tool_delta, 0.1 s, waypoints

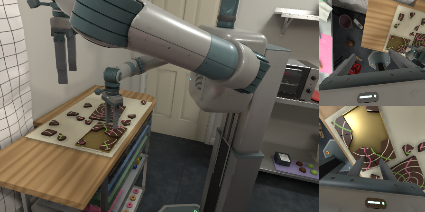R -190 581 1053, 0 100 0, -67 0 74, 59. L -266 222 707, 0 100 0, -14 0 99, 128. Base. Camera 634, 4 40 92, 100 -10 0

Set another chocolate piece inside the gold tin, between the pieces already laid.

R419531496500500564500 L500501500500500500500 B500500500
